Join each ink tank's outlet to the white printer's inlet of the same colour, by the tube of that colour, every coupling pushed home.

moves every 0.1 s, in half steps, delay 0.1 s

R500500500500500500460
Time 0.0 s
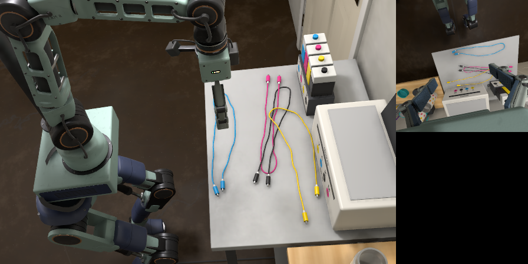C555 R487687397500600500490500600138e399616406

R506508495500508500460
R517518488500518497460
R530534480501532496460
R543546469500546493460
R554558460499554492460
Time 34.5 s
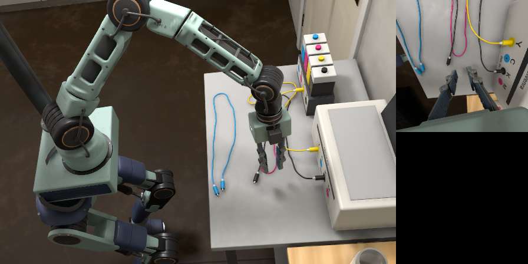C555 R516751391502598480599500511029e442642435

R462510507499556502500
R472510507499550502500e504520528
R482510504499536502500
R488508503499522502500
R494504501500512500500
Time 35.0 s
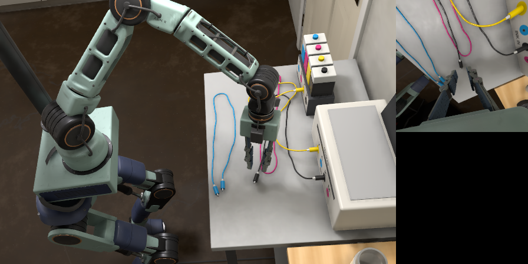C555 R508754393493598480595500468029e443646441

R499502502
hold
hold
R501526498
R503550500500502500500
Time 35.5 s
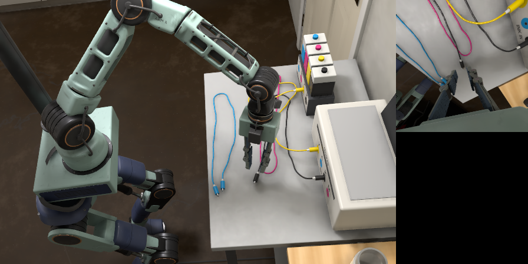C555 R508756393493598480594500465029e444647441

R503560500
R503552500498502499500
R500538500
R499524502
R500512500500500500500
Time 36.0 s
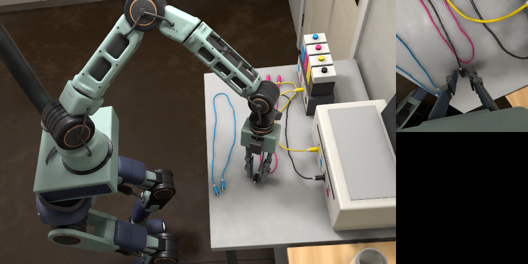C555 R508768393492598479593500464029e449653443

hold
hold
R500502500500500500490
R500502500500500500490
R500502500500500500490
R500502500500500500477
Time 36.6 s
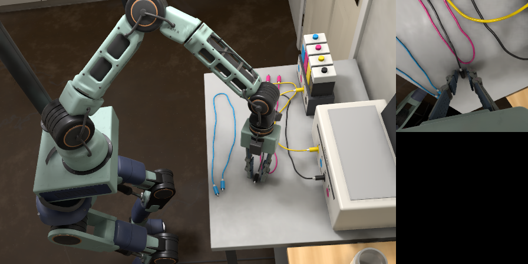C555 R509769393492598479593500464019e449653443

hold
hold
hold
hold
hold
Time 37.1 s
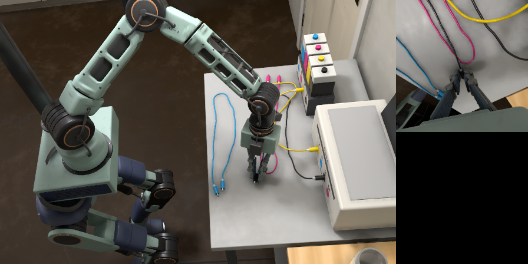C555 R509769393492598479593500464011e449653443

hold
R500492500500496500500
R499476502500488500500
R504458508500474500500
R509444519500458500500
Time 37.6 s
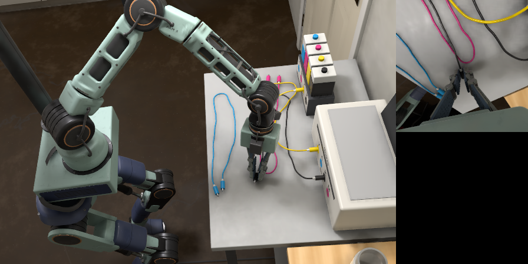C555 R508765394494598479595500470011e446649442

R515442536500446500500
R525450553500440500500
R535466571500436500500
R541482583500436500500
R545492591500436500500
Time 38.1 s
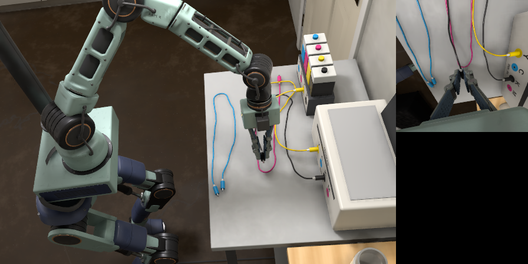C555 R515753407505598479597500523011e437641441

R547498592500436500500
R546500589501438498500
R546500589501438498500
R544500588503438500500
R545500591503436500500
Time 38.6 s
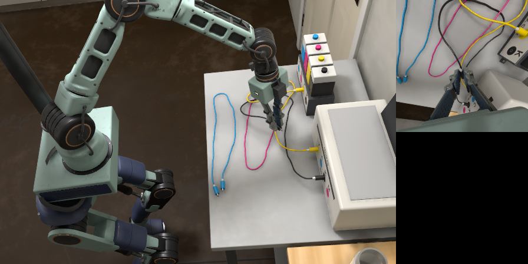C555 R528752431516597485568501573011e439643442

R545506583501436498500
R541516575501436498500e526524499
R537524557503440500500
R532528541503442500500
R526524522501456498500
